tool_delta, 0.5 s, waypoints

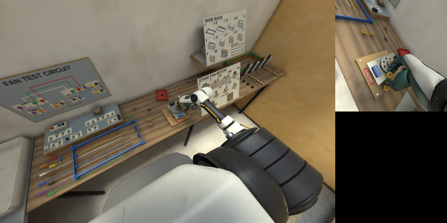R 110 657 483, 0 100 -1, -87 0 49, 22, tips 15 28 124, 23 65 125, 6 66 125, -10 40 65, -22 39 59. Base. Head -29 55. Camera 1553, 0 82 57, 100 0 0

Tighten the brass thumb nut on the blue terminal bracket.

R501501500500500588478t505544478i497477491m499478489r500500497l501501497 B500500500
